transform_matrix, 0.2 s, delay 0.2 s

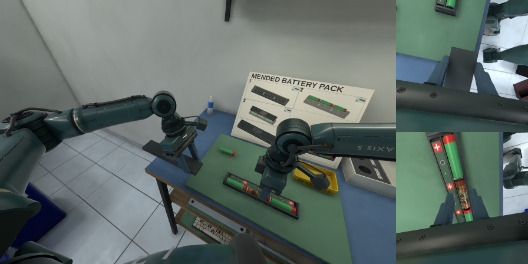R 389 -105 58, 0 0 -100, -97 25 0, 30. L 401 127 89, -10 -36 -93, -97 25 1, 47. Base. Camera 112 24 466, 75 21 -63, 27 -96 0
right matrix: -0.246 -0.969 0.003 0.389 -0.969 0.246 -0.004 -0.105 0.003 -0.004 -1.000 0.058; gripper: 0.030
left matrix: -0.225 -0.969 -0.096 0.401 -0.900 0.245 -0.362 0.127 0.374 0.005 -0.927 0.089; gripper: 0.047
base: 0.000 0.000 0.000

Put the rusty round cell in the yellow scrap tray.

right matrix: -0.246 -0.969 0.002 0.392 -0.969 0.246 0.006 -0.093 -0.006 -0.001 -1.000 0.058
left matrix: -0.226 -0.969 -0.096 0.401 -0.900 0.245 -0.361 0.127 0.374 0.005 -0.928 0.090; gripper: 0.037
